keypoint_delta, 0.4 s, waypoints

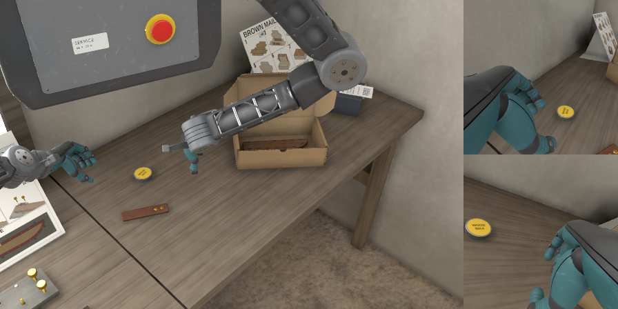R -104 851 967, -1 100 6, -20 -6 98, 28, tips 16 17 107, 16 76 108, 6 43 74, -10 40 66. L -358 804 884, 53 82 20, 12 16 -98, 44, tips 15 -17 124, 21 -77 126, 4 -76 126, -12 -76 121. Base. Camera 966, 1 65 76, 100 -1 0

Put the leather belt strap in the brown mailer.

R412529445506498486496502493t500498500i500502500m500500501r500500501 L500500500500501495499499504t500500500i500500500r500500500 B500500500
